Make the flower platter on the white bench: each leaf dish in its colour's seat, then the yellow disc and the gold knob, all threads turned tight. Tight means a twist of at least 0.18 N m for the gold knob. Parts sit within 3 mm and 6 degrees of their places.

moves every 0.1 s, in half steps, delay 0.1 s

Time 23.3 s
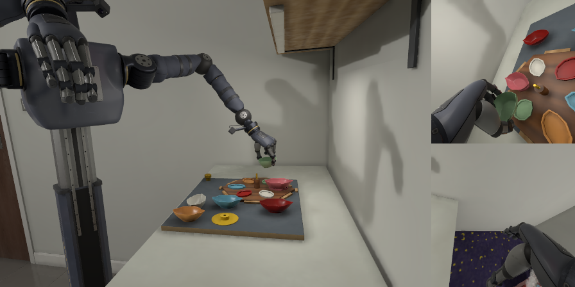C511 R441498365500600499564500423096t515488623i521606624m504606625r487607622l472604602e348482360 L547578540516598514431500573031t515486624i516424625m506455563r490457556l478458551e478466574

L495548478
L492530482
L489508485
L486494483
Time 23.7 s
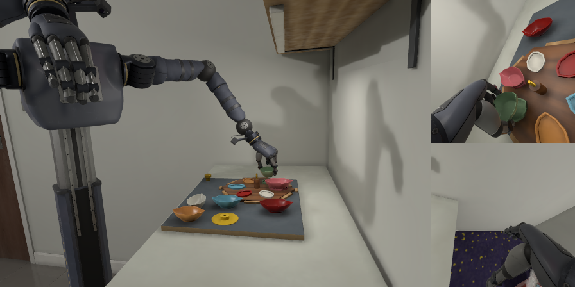C511 R442498365500600499564500423096t515488623i521606624m504606625r487607622l472604602e349481361 L548589539514598514428501569031t516486624i516424625m506455563r489457556l478459551e480475572

hold
hold
L481496479
L477504474
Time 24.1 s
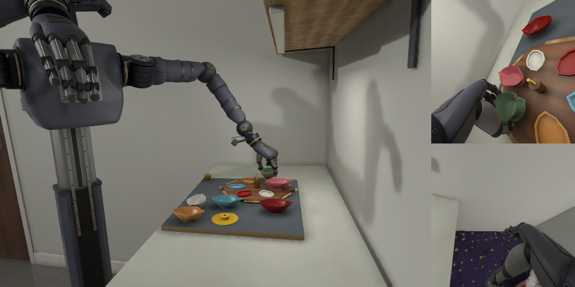C511 R441498366500600499564499423096t515488623i521606624m504606625r487607622l472604602e349481361 L549590540515598514428501570031t516486624i516424625m506455563r489457556l478459551e481476572

L476508472
L481506473
L481498473
L479490473500500500500
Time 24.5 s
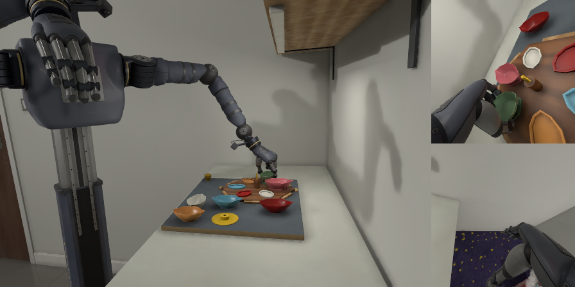C511 R442498366499600499564499423096t515488623i521606624m504606625r487607622l472604602e348482360 L548594539514598514428501570031t516486624i516424625m506455563r489457556l478459551e483478570

hold
L476486472t499489499i500511498
hold
L476482472
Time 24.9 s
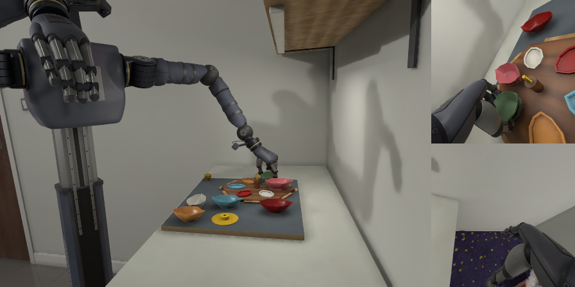C511 R441498366500600499564499423096t515488623i521606624m504606625r487607622l472604602e347482360 L548595539513599511427502568030t516485624i516425625m506455563r489457556l478459551e483479569

L474480473
L471480469505506496500
L470482466
L470486466
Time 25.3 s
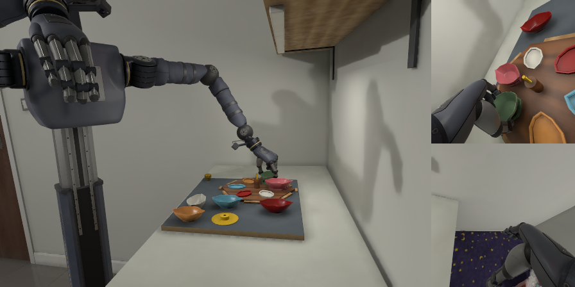C511 R441498366500600499564500423096t515488623i521606624m504606625r487607622l472604602e347482360 L548595539513598512428501569030t515485624i515425625m506455563r489457556l478459551e483478570

L473488469
L476486470
L478484471503504497500
hold
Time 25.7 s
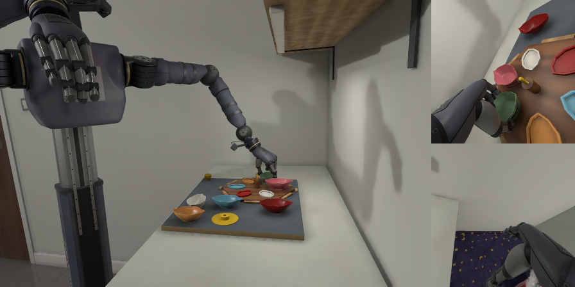C511 R441498366500600499564499423096t515488623i521606624m504606625r487607622l472604602e347482360 L547595538513598512428502569030t515485624i515425625m506455563r489457556l478459551e483478569

hold
hold
L474484473t501492499i501508499
Lt500497500i500503500
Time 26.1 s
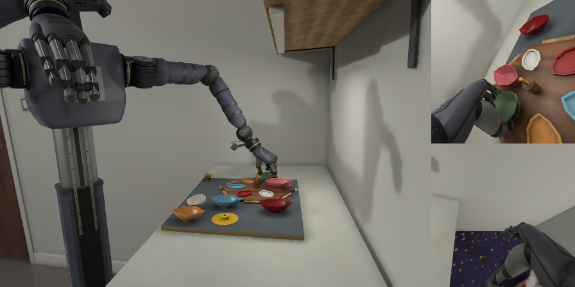C511 R441498366500600499564499423096t515488623i521606624m504606625r487607622l472604602e346482360 L548595538513599511428502569030t514485624i515425625m506455563r489457556l478459551e483478569

Lt500501500i500499500
Lt500502500i500498500
Lt500503500i500497500
L478482471t500504500i500496500
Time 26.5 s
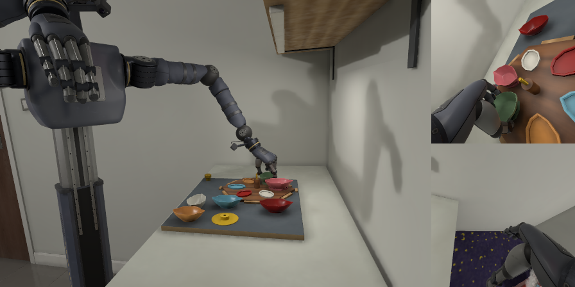C511 R441498366500600499564499423096t515488623i521606624m504606625r487607622l472604602e346482360 L547595538513599511428502570033t514487624i515423625m506455563r489457556l478459551e483478569

Lt500512500i500487500m500501505r500501502l500501501
Lt500509500m500502507r500502506l501502505
L474484473m500501509r500501504l500501504
Lt501501500m500500506
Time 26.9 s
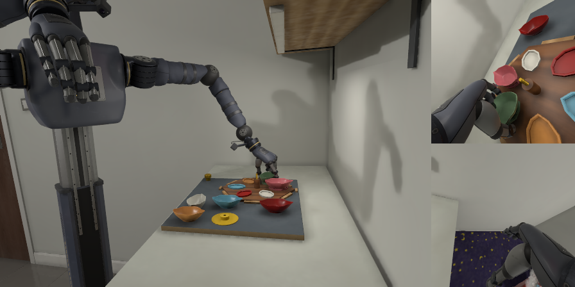C511 R441498366500600499564499423096t515488623i521606624m504606625r487607622l472604602e346482360 L547595538513599511428502570047t514497624i515411625m506457567r490459559l478460553e483478569

Lm500499504r500500502l500500502
hold
hold
Lm500500501r500500502l501500502
L478480471
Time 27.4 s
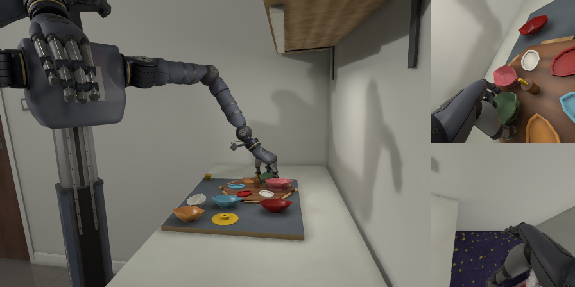C511 R441498366500600499564499423096t515488623i521606624m504606625r487607622l472604602e346482360 L547595538513599511428502570050t515498624i515409625m506456573r490459563l478460557e483478569

L477466469505504496500r500500502
L480452471r500500502l500500501
L481438475505502496500
L483430474506500498500r500501501
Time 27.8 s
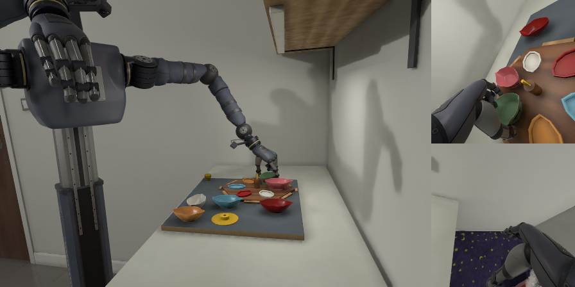C511 R441498366500600499564499423096t515488623i521606624m504606625r487607622l472604602e346482360 L548592538514598511429502570050t515498624i515409625m506456574r490459565l478460559e481476571

L481422475l501501501
L487416473503498501500
L493418477
L489442487
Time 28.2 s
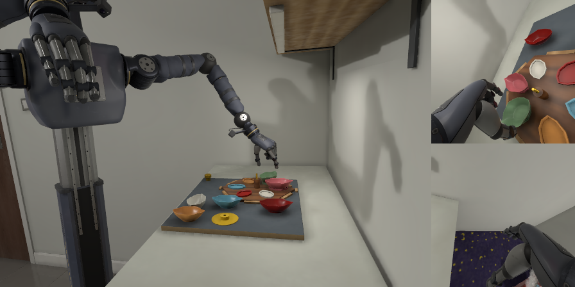C511 R441498366500600499564499423096t515488623i521606624m504606625r487607622l472604602e346482360 L547577537516598513429502570050t515498624i515409625m506456574r490460566l479461560e480463570

L494460489
L499478490
hold
hold
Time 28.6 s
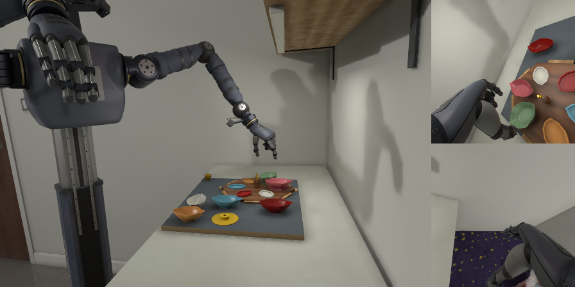C511 R441498365500600499564500423096t515488623i521606624m504606625r487607622l472604602e346482360 L545569535515598514429500570050t515498624i515409625m506456574r490460566l479461560e479453568

hold
hold
L500500494500502500500
L502498480499506498500
